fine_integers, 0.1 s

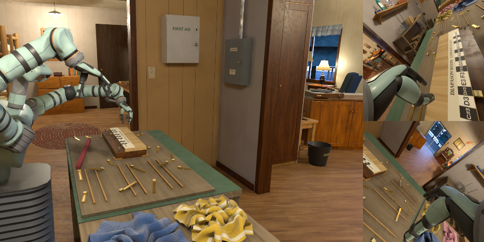R 379 -412 365, 0 0 -100, 100 0 0, 81, tips 13 -10 103, 18 89 104, 3 90 105. L 631 211 111, -12 -11 -99, -67 75 0, 14, tips 13 -20 104, 13 -58 105, 5 -36 62. Base. Camera 254 -1433 506, 40 89 -23, 91 -40 1
37931,-41170,36546,-22224,-22177,-7,8060,1259,-1034,10330,1784,8898,10428,338,8962,10529,63126,21054,11089,10646,-27887,843,1433,1318,-2045,10446,1296,-5837,10533,539,-3640,6190,0,0,0

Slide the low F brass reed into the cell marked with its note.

37917,-41185,36555,-22220,-22174,-26,8060,1258,-1031,10331,1785,8896,10429,337,8960,10529,67923,22628,10885,14854,-26259,1105,1427,1295,-1977,10426,1344,-5841,10505,537,-3647,6169,6,18,2
